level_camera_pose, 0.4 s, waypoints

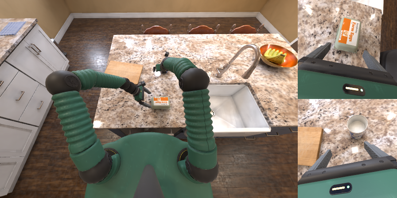R 103 677 629, -4 83 56, 100 -1 9, 110. L 5 729 378, 59 81 1, 1 0 -100, 110. Base. Camera 1750, 0 89 46, 100 0 0
R526669407496583556600499509110 L501682344559581501501500400110 B500500500

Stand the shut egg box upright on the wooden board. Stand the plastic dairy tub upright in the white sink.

R538675423499558582600500501110 L504687345559581501502500400110
